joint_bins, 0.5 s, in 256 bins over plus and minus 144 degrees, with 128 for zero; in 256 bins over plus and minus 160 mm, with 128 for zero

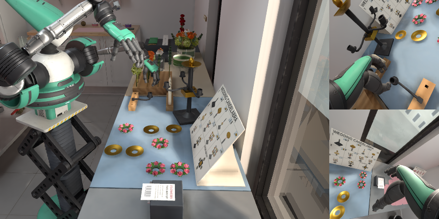R joints 126 28 -75 94 -94 103 -115, 451 -40 469, -1 0 -100, 100 0 -1, 96, tips 15 -12 123, 21 106 124, 4 106 125, -13 107 122, -28 104 102. L joints 114 136 -98 129 89 -73 -11, 250 490 162, -12 0 -99, -99 7 12, 38, tips 15 -21 124, 24 -74 126, 6 -73 125, -10 -40 66, -21 -39 59. Torso joints 294. Base. Camera 955 -794 743, -38 80 -46, 90 43 1

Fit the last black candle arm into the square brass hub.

128 128 128 128 128 128 128 255 128 128 128 128 128 128 128 128 128 128 128 128 128 128 128 127 130 123 128 123 133 130 101 128 128 128 128 128 128 128 128 128 128 128 128 128 128 128 128 128 128 128
